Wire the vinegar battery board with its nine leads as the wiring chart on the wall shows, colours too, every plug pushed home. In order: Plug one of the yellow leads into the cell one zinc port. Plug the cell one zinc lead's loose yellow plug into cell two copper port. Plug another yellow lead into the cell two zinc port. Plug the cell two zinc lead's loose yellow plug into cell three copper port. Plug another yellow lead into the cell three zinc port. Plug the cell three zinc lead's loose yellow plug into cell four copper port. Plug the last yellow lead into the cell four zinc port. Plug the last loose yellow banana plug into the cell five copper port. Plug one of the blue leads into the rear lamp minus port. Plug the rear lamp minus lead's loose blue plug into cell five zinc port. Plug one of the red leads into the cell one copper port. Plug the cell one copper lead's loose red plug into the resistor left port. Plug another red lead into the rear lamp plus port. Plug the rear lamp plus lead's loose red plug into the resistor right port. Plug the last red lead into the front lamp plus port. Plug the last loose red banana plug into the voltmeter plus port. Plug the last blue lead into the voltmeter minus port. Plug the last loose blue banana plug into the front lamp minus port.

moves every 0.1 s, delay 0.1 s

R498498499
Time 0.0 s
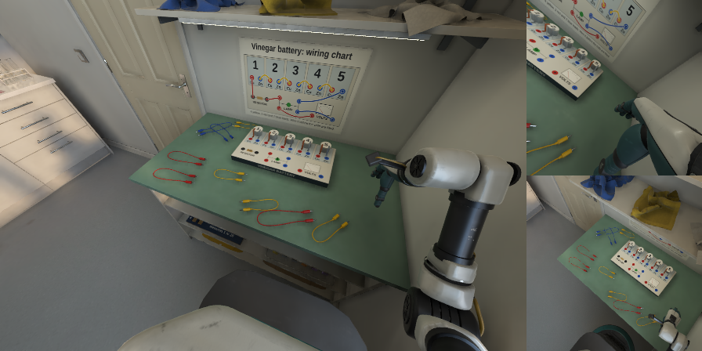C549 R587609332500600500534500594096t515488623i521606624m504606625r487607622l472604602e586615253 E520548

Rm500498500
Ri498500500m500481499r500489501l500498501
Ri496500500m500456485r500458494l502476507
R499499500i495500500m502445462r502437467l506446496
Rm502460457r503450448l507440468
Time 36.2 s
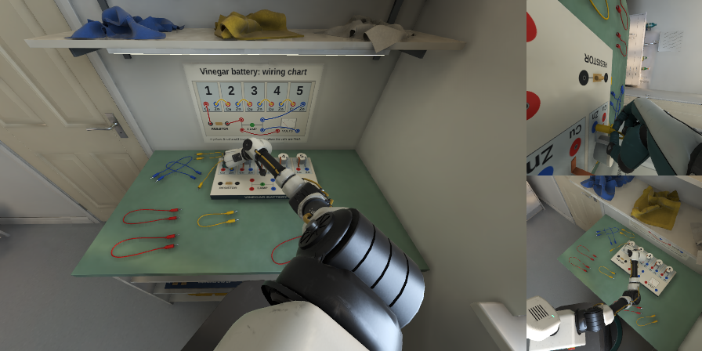C545 R459646414461566565414500449000t517539605i519553607m506544569r490540561l479541555e536609328 E450545

hold
R502510498m500500497r500501497l500501498
R502513497
R502515497
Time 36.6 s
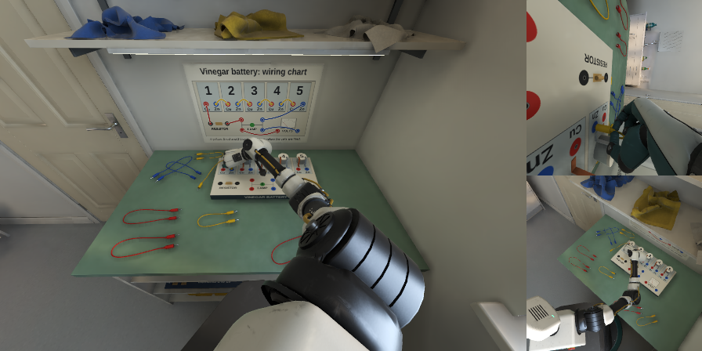C545 R459646414461566565414500449000t517539605i519553607m507544566r490540558l479541553e536609328 E450545

R502516497i505479485m500501498r499501499l500501499
R502518497
R503518497
R503519497r500502499
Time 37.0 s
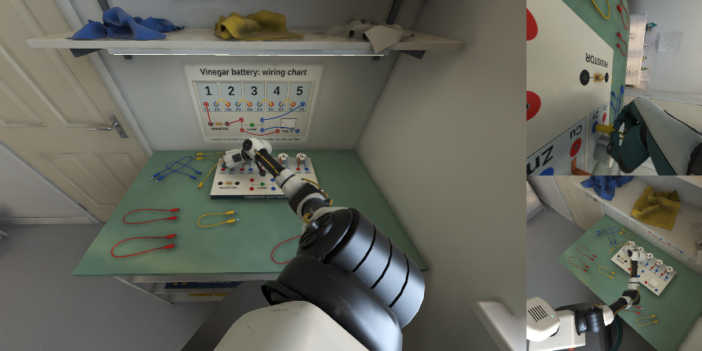C545 R459647415461565565414500449000t517539604i519552606m507545563r490541556l478542551e535609329 E450545

hold
R502516496
hold
hold
R500500498t503518489i504482488m500500501r500500501
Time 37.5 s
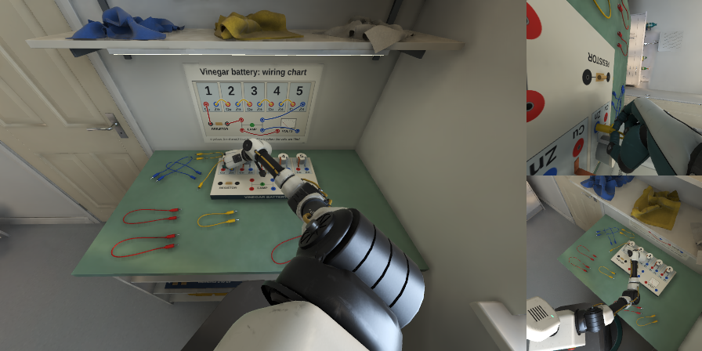C545 R459648415461565565414500449000t517539604i519552606m507545563r490543556l478542551e534609328 E450545

R502500497t502507497i502494495m500498503r500499502l501498503
R502501497t501494501i499508500m500498507r500498505l501498506
R503501495t500490502i498513501m500501508r500498508l501498507
R503498493t498488503i496513501m500501507
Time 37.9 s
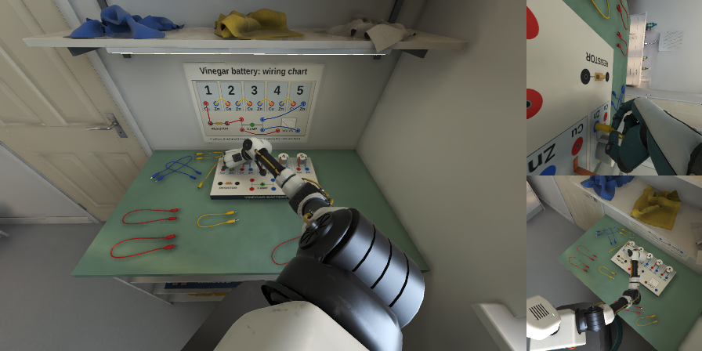C546 R460647414462567564414500449000t519537605i521556606m507543568r490541560l479540555e536609327 E450545

R503492493t499492502i497510502m500500505r500499505l500499503
R505485491t500498500i499502500r500500502
R506483488r500500501
R506482487
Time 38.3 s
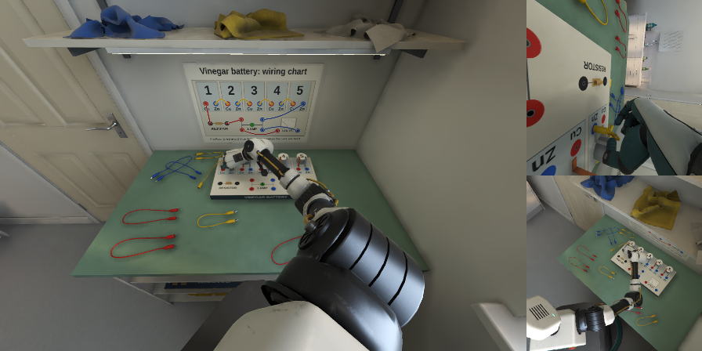C546 R461644411462567564414500449013t518527607i517567608m507543574r490540566l479539559e540609326 E450545

R505484489i500499500
R503490493
hold
hold
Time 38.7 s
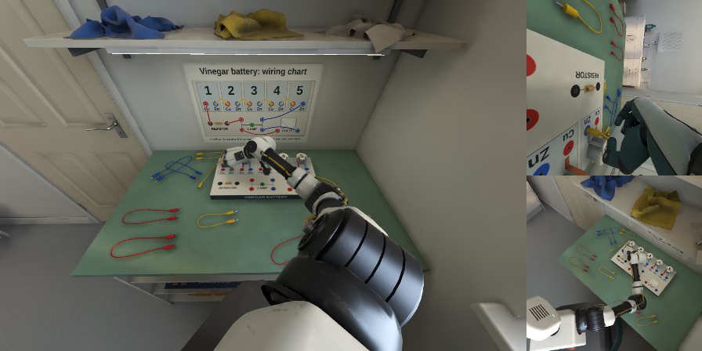C546 R463639408462567564414500449012t518528606i517566608m507543574r490540566l479539559e547607326 E450545

hold
hold
R498492498498501500500t500499500i500501500
R495484497496502499500
R488474494491505497500t499499500
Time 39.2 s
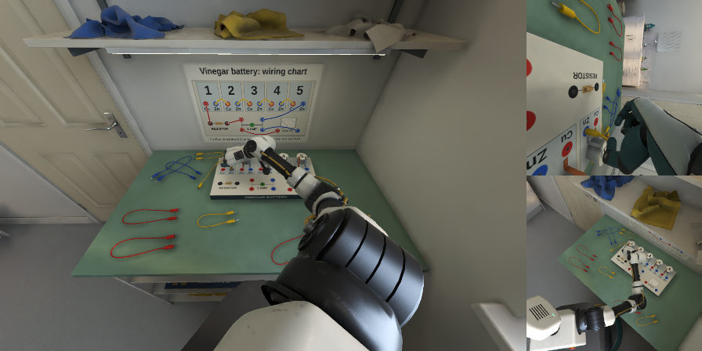C546 R463638407463568563414499450012t518528606i517566608m507543574r490540566l479539559e547607326 E450545

R480469491484509495500
R470471487477513494500
R462481485472515493500
R460497484470516492500
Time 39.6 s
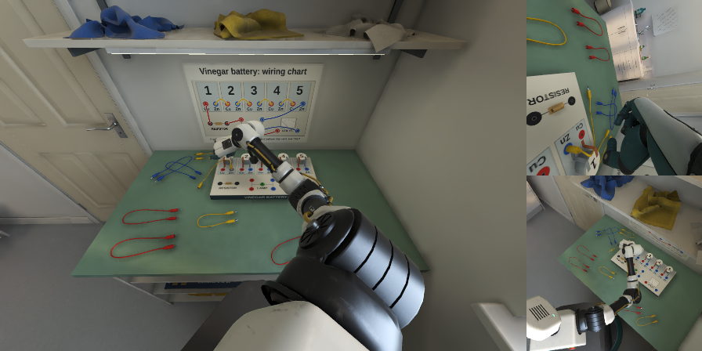C546 R453628403476585547407494463013t517527606i517567608m507543574r490540566l479539559e535607329 E450545

R463510486470516491500
R471524489472516491500
R479532492474515492500
R487535494478512494500
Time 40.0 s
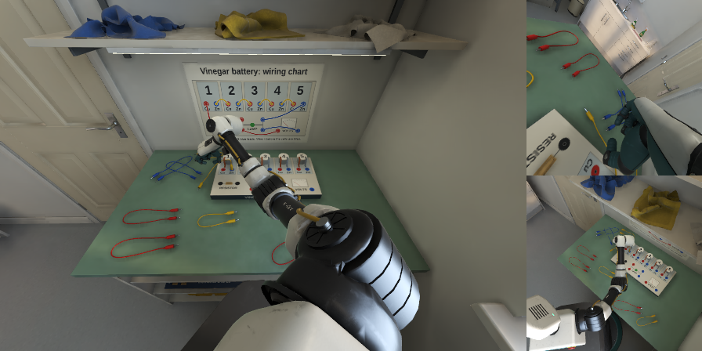C546 R441635397495599510401496488013t517527606i517567608m507543574r490540566l479539559e508604330 E450545

R492532497484509496500
R496525498490506497500
R498515497495503498500
R499506497
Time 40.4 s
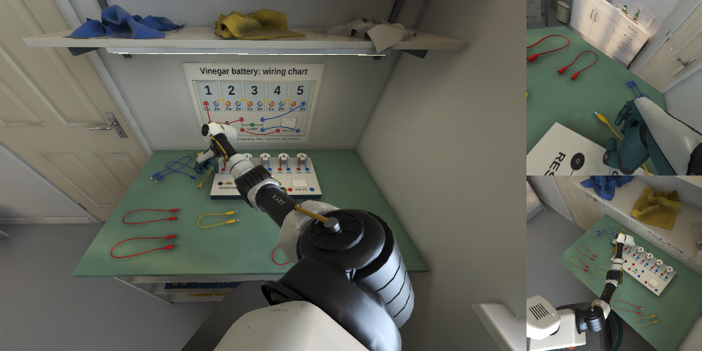C546 R437648395500599489400500500013t517527606i517567608m507543574r490540566l479539559e496595331 E450545

hold
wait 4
R501498498
hold
hold
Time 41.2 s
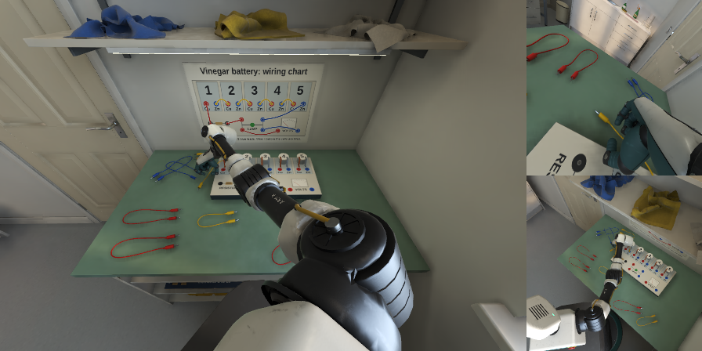C546 R437649395501599488400501501013t517527606i517567608m507543574r490540566l479539559e494594331 E450545

hold
B501501499
R501498498 B507508493
B516517484
B526527475
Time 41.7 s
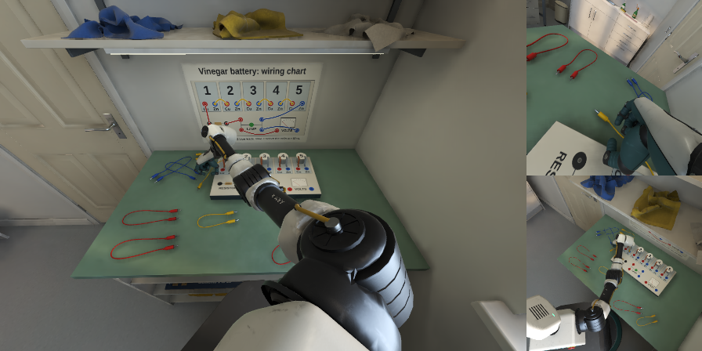C546 R436649395500599488400500501013t517527606i517567608m507543574r490540566l479539559e493594331 E449545

B534535468
B540541463
B542543460
B543544459
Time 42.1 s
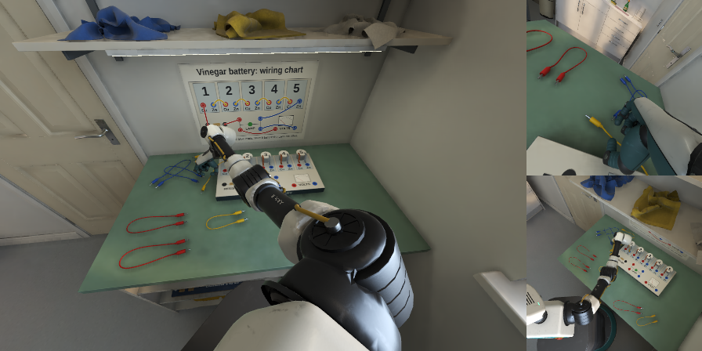C546 R436649395501599488400501501013t517527606i517567608m507543574r490540566l479539559e496595332 E450545

B541542460
B537537465
B530530471
B521522479
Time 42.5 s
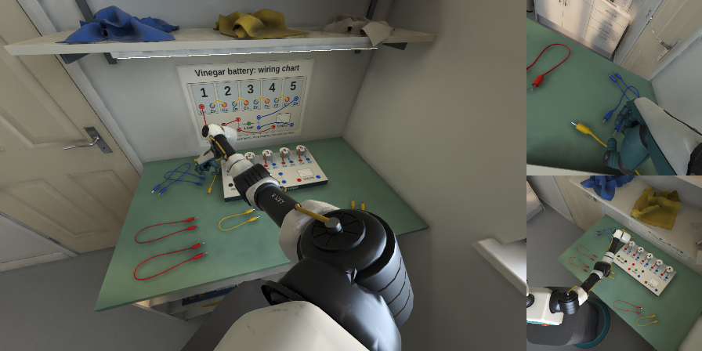C546 R438649395501599488400501501013t517527606i517567608m507543574r490540566l479539559e497594332 E450545

B512513487
hold
hold
hold
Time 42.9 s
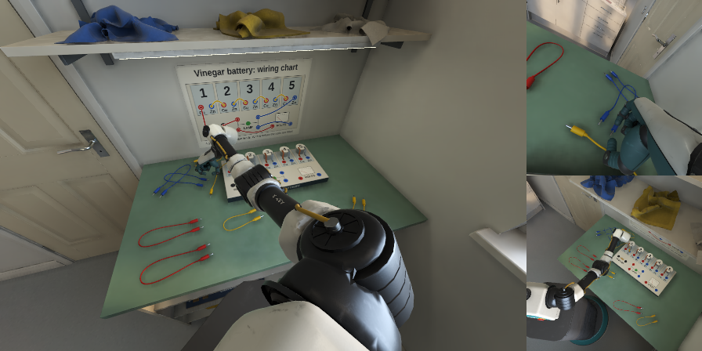C546 R439649395501599488400501501013t517527606i517567608m507543574r490540566l479539559e497595332 E450545

hold
hold
hold
hold
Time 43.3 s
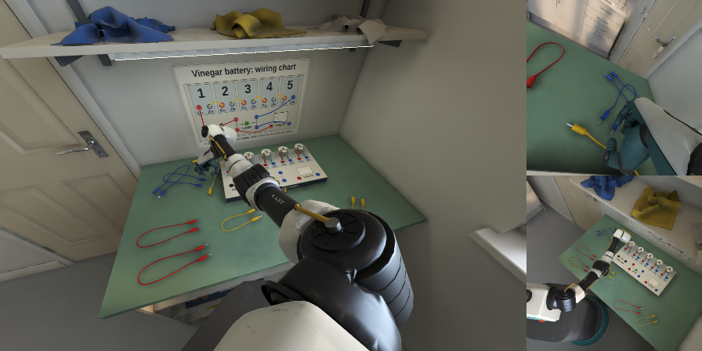C546 R437649395501599488400501501013t517527606i517567608m507543574r490540566l479539559e494594331 E449545

hold
hold
R499496491498500501500
R497497485496501501500
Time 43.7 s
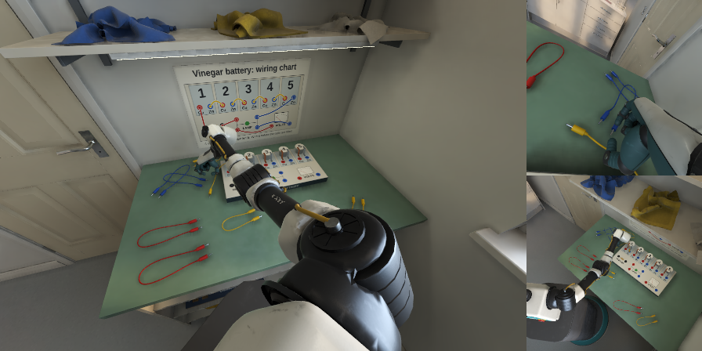C546 R437649395501599488400501501013t517527606i517567608m507543574r490540566l479539559e495594331 E450545

R497505486496501501500
R498512491497501500500
R499509496
R500502498
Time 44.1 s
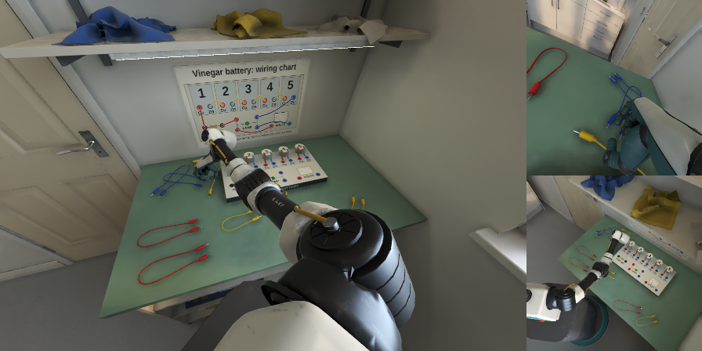C546 R436653390500598483400500502013t517527606i517567608m507543574r490540566l479539559e495597330 E450545

hold
hold
R502498495
R503500492500499500500
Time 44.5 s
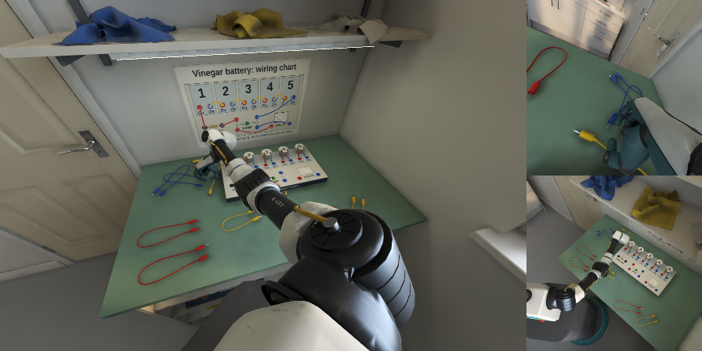C546 R436653390500599483400500502013t517527606i517567608m507543574r490540566l479539559e495597330 E450545

R505503485500497500500
R507505480500496501500
R508511479500496500500
R506515484500498500500
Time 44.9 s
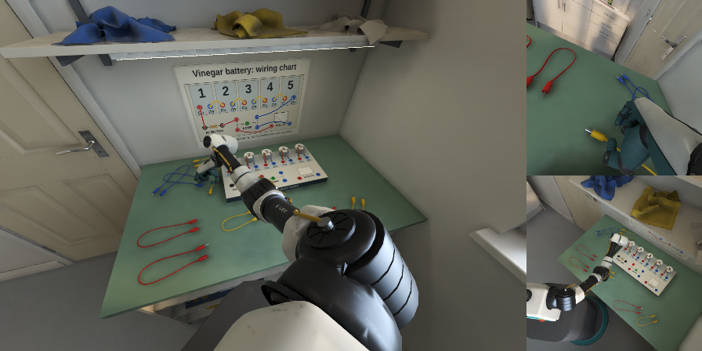C546 R439655384500599483400500498013t517527606i517567608m507543574r490540566l479539559e500604327 E450545

R503516490
R501515495
R500510498
R500507499
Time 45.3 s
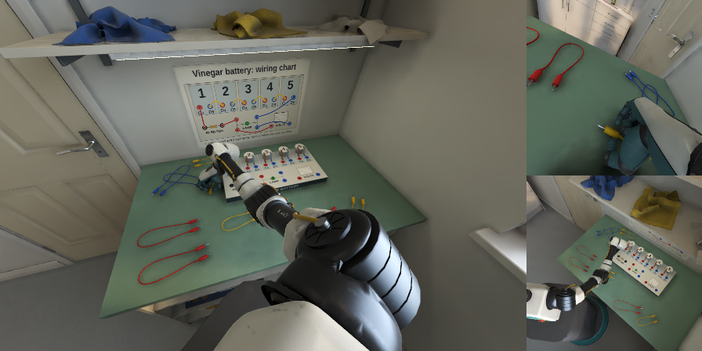C546 R440663381500598483400500497013t517527606i517567608m507543574r490540566l479539559e502608324 E450545

R500505499
R500504499
hold
R501499499
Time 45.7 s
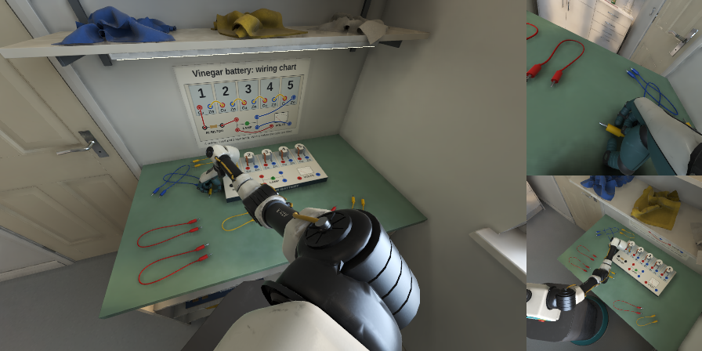C546 R439665381500598483400500497013t517527606i517567608m507543574r490540566l479539559e501608324 E450545

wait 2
R500500498t500505500i500495500
hold
R499500498i500495500
Ri500495500
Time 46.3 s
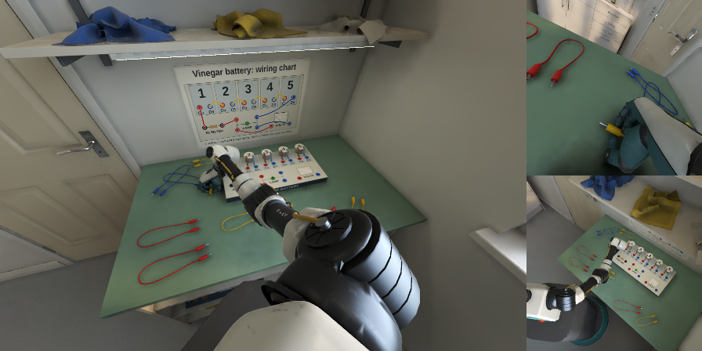C546 R439665382500599483400500497007t517531606i518563608m507543574r490540566l479539559e501608324 E450545

Ri500495500
Rt500502500i500495500
Rt500503500i500495500
Rt500501500i500499500
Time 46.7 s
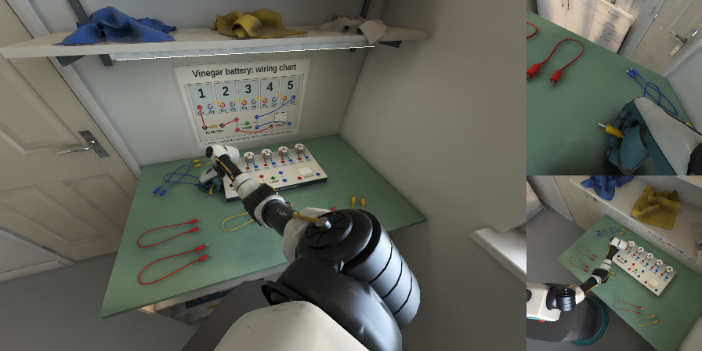C546 R439665382500599483400500497003t517533606i518558608m507543574r490540566l479539559e501607324 E450545

Rt501504498i501496497m500500498r500500498l500500499
R501499498t501510495i502491494m500500497r500500497l501500497
R501496498t502514493i503487492m500500497
R500490498m500500497r500500497l501501497
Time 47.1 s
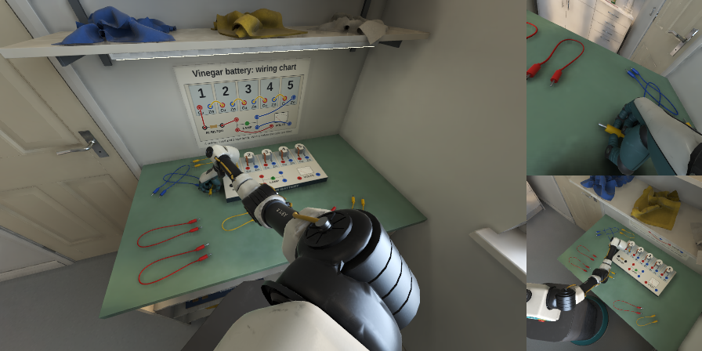C546 R439665381500598483400500497001t518534605i519557607m507543572r490540563l479539558e501608324 E450545

R501482499t501510496i502490495m500500497r500500497
R503469500504499501500t500505498i501494498m500500497l500500498
R506455502508498501500m500500497r500500497l500500498
R509447503512497502500m500500497l500500498
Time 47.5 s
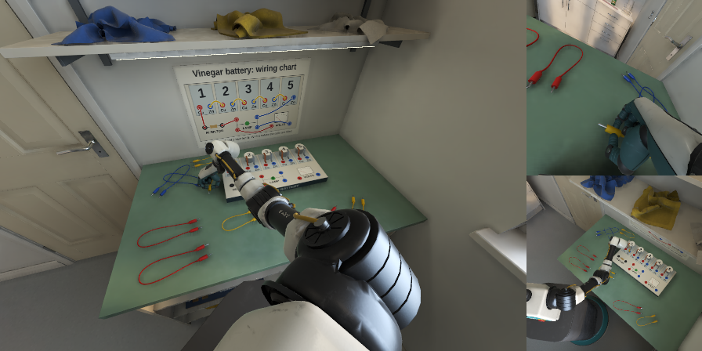C546 R440656382500599487400499496001t517535606i518557608m507543568r490540560l479540555e504609324 E450545

R511446504516497502500t501507497i502492496m500500497r500501497l500501498
R516449507519496503500t501509496i502490494m500500497l500501498
R522455512521496503500t501510495i502489493m500501498
R530465519523495504500t502512494i502488492m500501498r499501499l500501499
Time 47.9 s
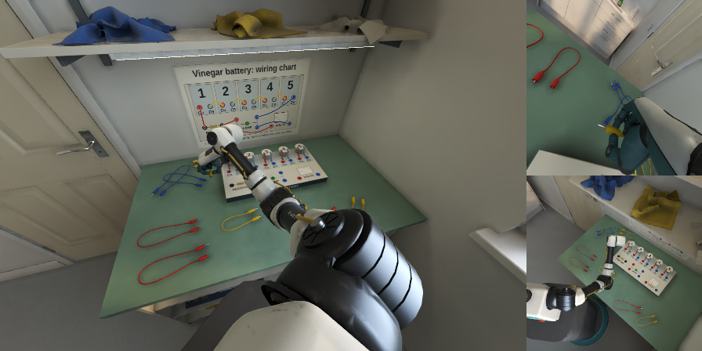C546 R446635386496599511400497491000t517535606i519557608m507543564r490541557l479541552e514612324 E450545

R536476524524495504500t502513493i503487492m500501499l500501499
R541488527525495504500t502514493i503486492r500501499
R543496528525495504500t502512494i502487493m500501499r500501499
R543502529524495503500t502511495i502489494
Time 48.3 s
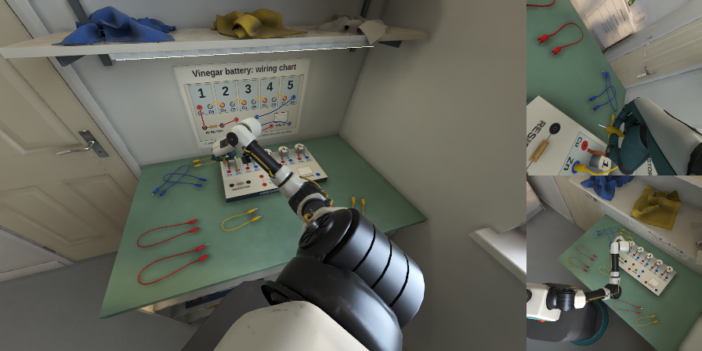C546 R461627398489589544402497482001t517535605i519556607m507545563r490542556l478542551e535609327 E450545

R541507528523495503500t502510495i502490494r500501499
R537518526521496503500t501505498i501494497
R532528522518497503500t501506497i501493496
R522534515513498503500t501505498
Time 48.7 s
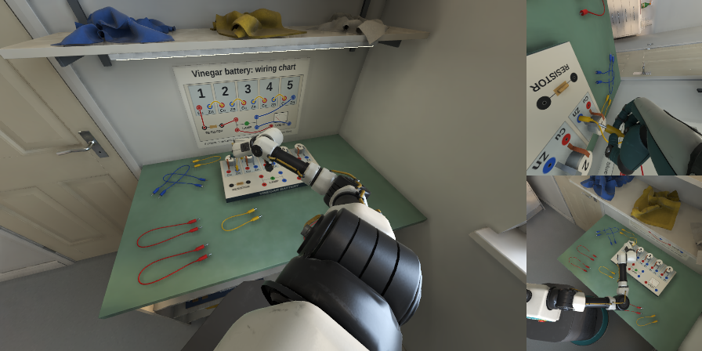C546 R477632411482570569403499475002t518535606i518557608m507545562r490543556l478542551e559599326 E450545

R513534508509498502500
R504527502505499501500
R500517500
R499508499
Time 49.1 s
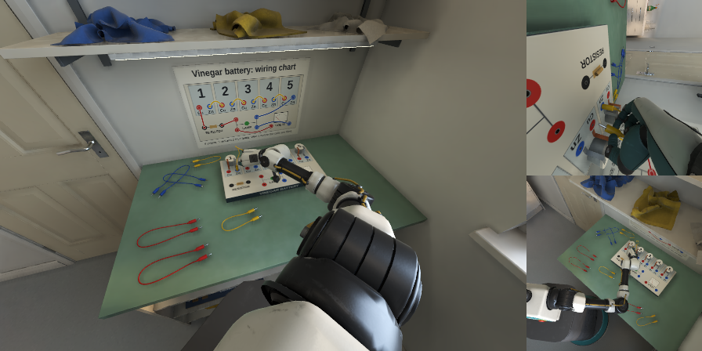C546 R482645415478562576404499473002t518534606i518557608m507545562r490543555l478542551e562602322 E450545

R499504498
hold
R500499499
hold
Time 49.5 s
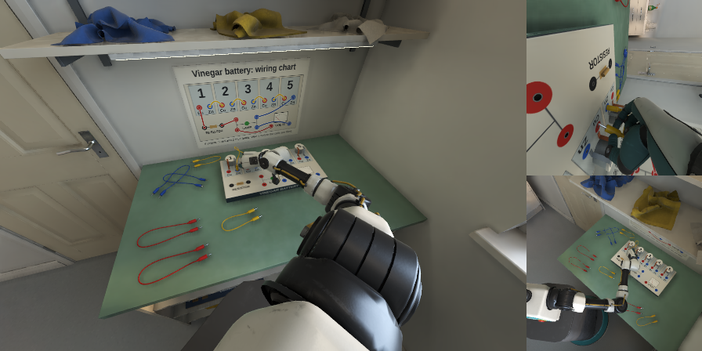C546 R481647415478562576404499473002t518534606i518557608m507545562r490543555l478542551e560604322 E450545

hold
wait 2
R498498499
hold
hold
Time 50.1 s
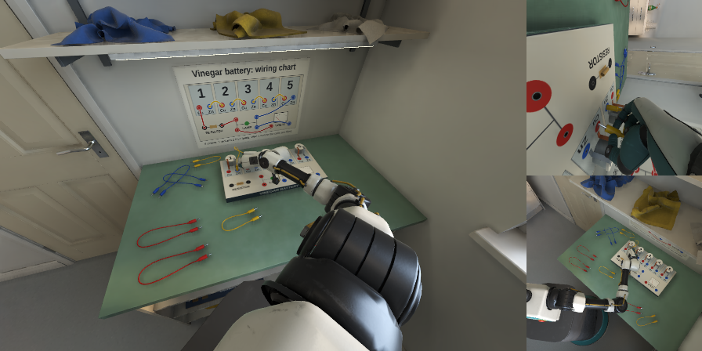C546 R481647415478562576404499473002t518534606i518557608m507545562r490543555l478542551e560604322 E450545

hold
R498499501
R497499504
R497499505
R498500505
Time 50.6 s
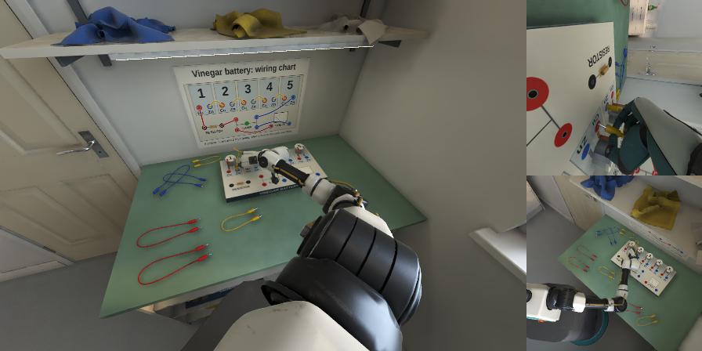C546 R481647416478562576404499473002t518534606i518557608m507545562r490543555l478542551e558605322 E450545

R497501504
R496500503
R496500502
R497500503
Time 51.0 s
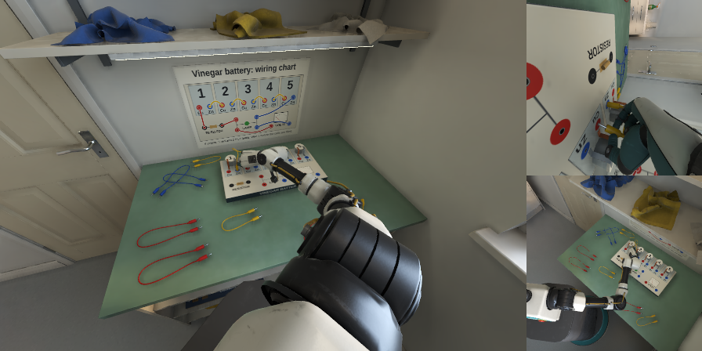C546 R480648418478562576404499473002t518534606i518557608m507545562r490543555l478542551e555607323 E450545

R496500503
R496500502t500507497
R497500502
R497501502
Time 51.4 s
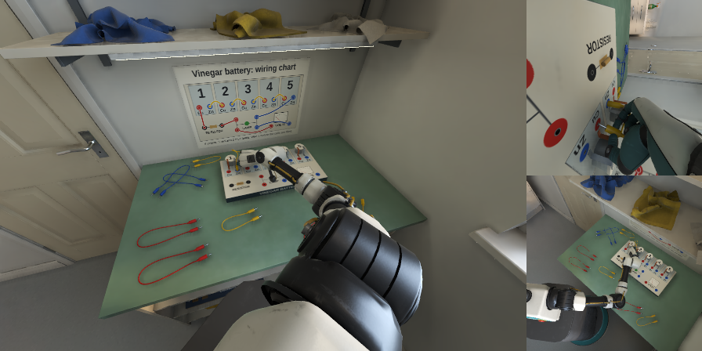C546 R478649420478562576404499473002t518534606i518557608m507545562r490543555l478542551e552608323 E450545

R497501502t501509496i502491496
R496502503t502510495i502490495
R497504502t502512494i502488493
R498506500t502514493i502487492
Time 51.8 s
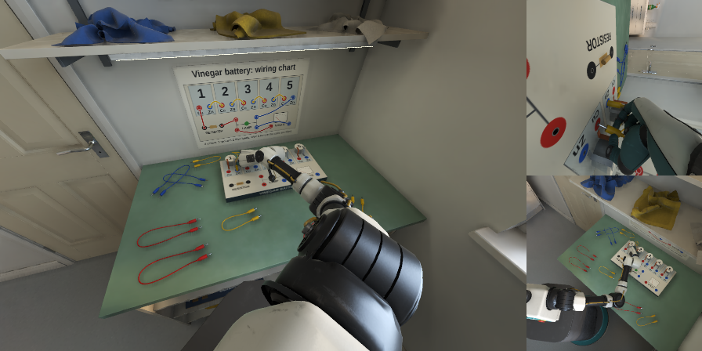C546 R477649421478561576404499472002t517534606i519556608m507545562r490543555l478542551e549608324 E450545

R500508497500501498500t502515492i501486491
R501509495t503516492i499486491
R499499496
R499497495
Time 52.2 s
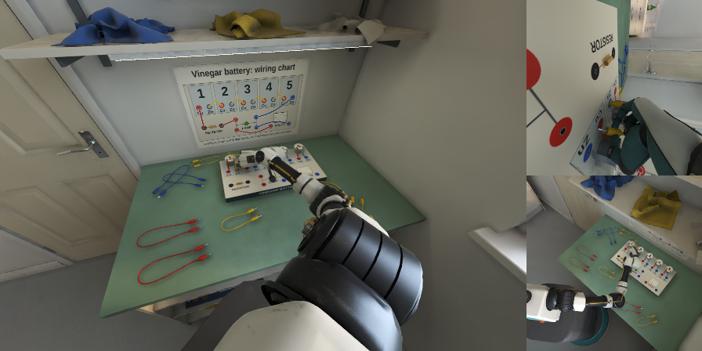C546 R478650420477562575404499472000t514535605i520555608m507545562r490543555l478542551e550608324 E450545

R500496494
R501497493
R502498494
R503498494t504512494i502489493
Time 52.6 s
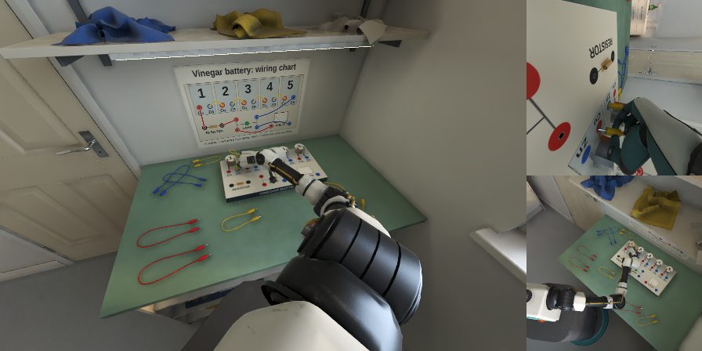C546 R479649418478562576404500473001t514535606i519555608m507545562r490543555l478542551e554608322 E450545

R503498494t504507497i501493496
R502499494
R501499496t503507497
hold
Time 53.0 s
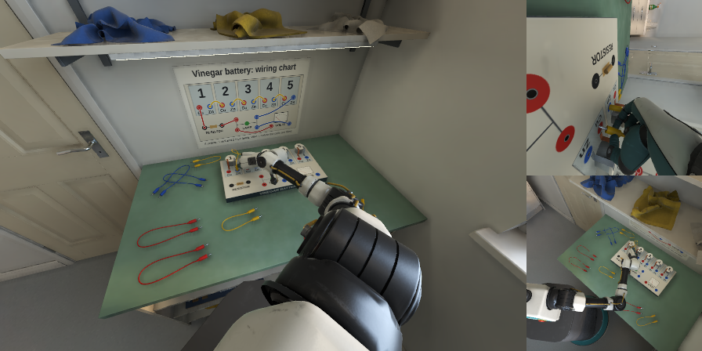C546 R480649416479561576404500473001t516535606i519556608m507545562r490543555l478542551e556607322 E450545

hold
hold
hold
hold
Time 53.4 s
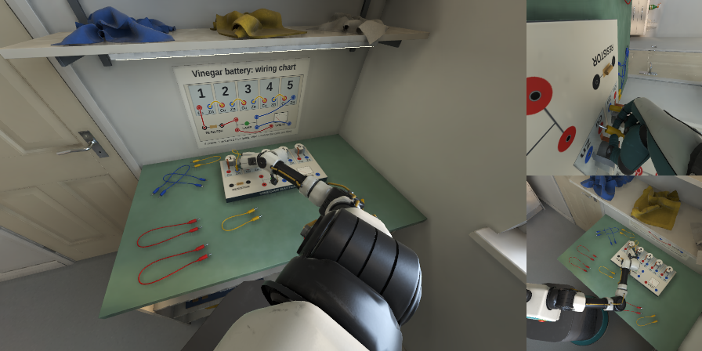C546 R480649416479561576404500473002t516534606i519556608m507545562r490543555l478542551e557607321 E450545

hold
hold
R500496499
R500494499
R499493499t500507497
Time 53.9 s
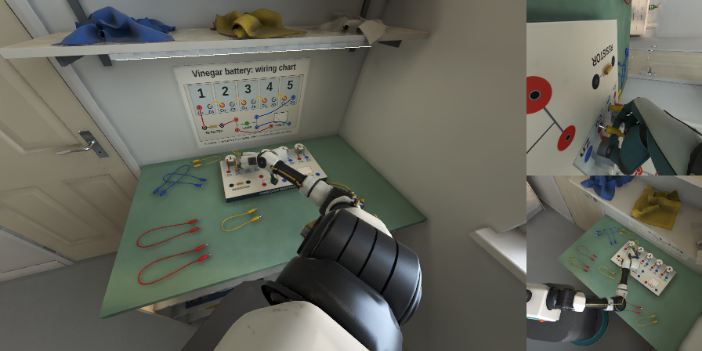C546 R480649416479562576404500473002t517534606i519556608m507545562r490543555l478542551e557607322 E450545

R499492498
R499492498
R499493498
R500495499
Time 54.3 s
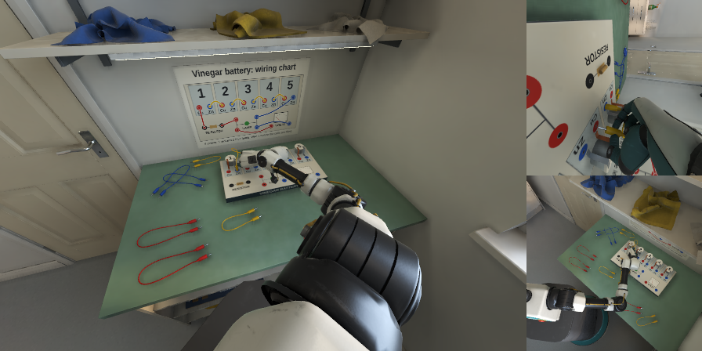C546 R480646416479561576404500473002t515534606i519556608m507545562r490543555l478542551e558606322 E450545

hold
hold
hold
R500499497499500502500
R502499496499500505500
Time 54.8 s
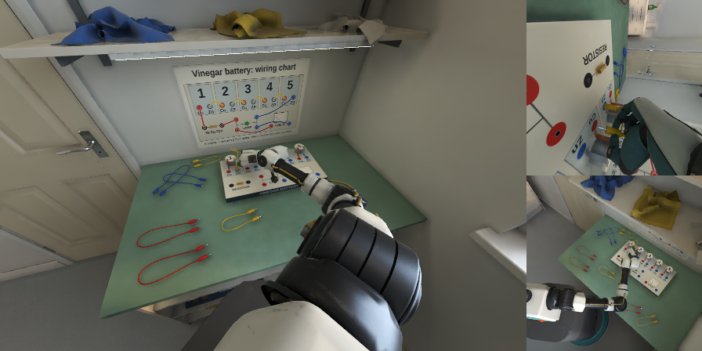C546 R480646416478562576404499473002t515534606i519556608m507545562r490543555l478542551e558605322 E450545

R503500495498500508500
R504500494497500511500
R503501495498500509500
R502500497499500505500
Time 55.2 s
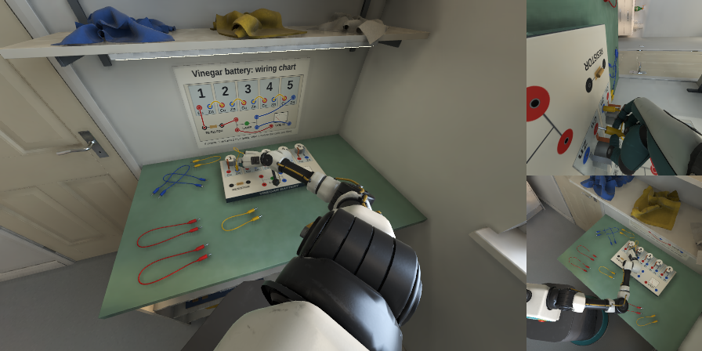C546 R481647414471561574405487473002t515534606i519556608m507545562r490543555l478542551e562602322 E450545

R500499498499500502500
hold
hold
hold
R498499502
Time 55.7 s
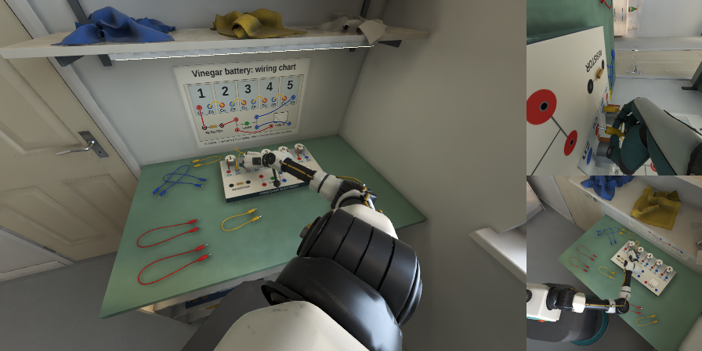C546 R482647414469561573405483474002t515534606i519556608m507545562r490543555l478542551e564601323 E450545

R496500505
R495500506
R496500506
R496500504
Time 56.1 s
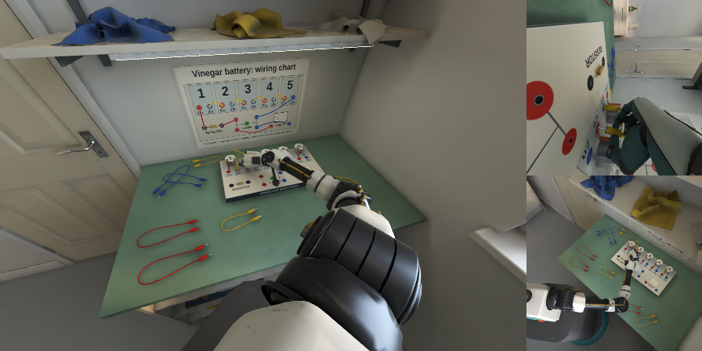C546 R481648416469561573405483474002t515534606i519556608m507545562r490543555l478542551e561602323 E450545

R495500503
R496500502
R496500502
R496500502
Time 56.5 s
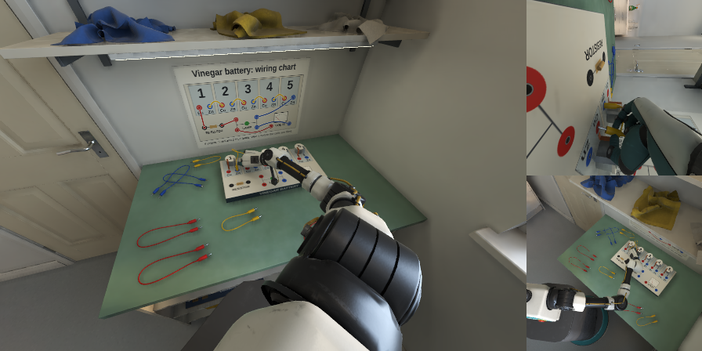C546 R479648418469561573405483474002t515534606i519556608m507545562r490543555l478542551e557604324 E450545

R496499502
R496499502
R497500502
R497500502t503508497
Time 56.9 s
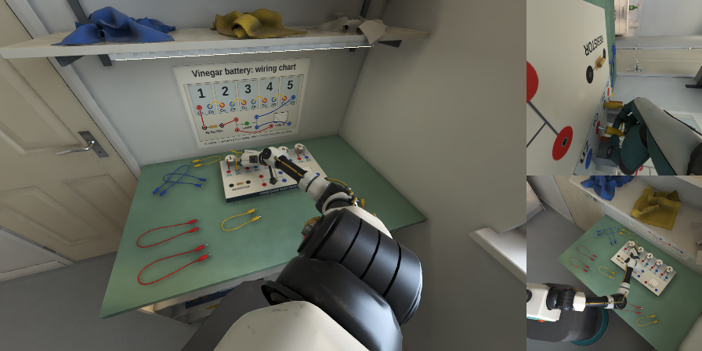C546 R478649420469561573405484474001t515534606i519556608m507545562r490543555l478542551e554605324 E450545

R497500501
R498502501t503508496i501491495
R498503499t503510495i501490494
R500501497t503512494i502488493
